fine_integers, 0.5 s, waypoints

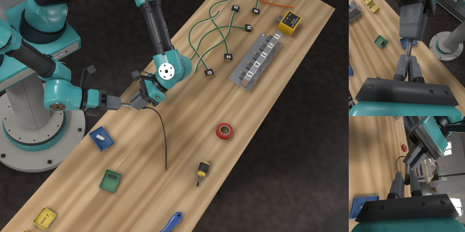R 580 94 181, 54 79 -30, 39 8 92, 16. L 615 152 174, -14 -72 -68, -83 45 -31, 11. Camera 1124 -345 1451, -27 39 -88, 64 76 14
57973,9356,18093,10222,21634,17343,1625,61484,15198,17402,11357,-22278,8614,1060

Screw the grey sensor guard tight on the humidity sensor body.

57977,9351,18135,-1748,20549,11801,1625,61501,15210,17400,11354,-22275,8618,0
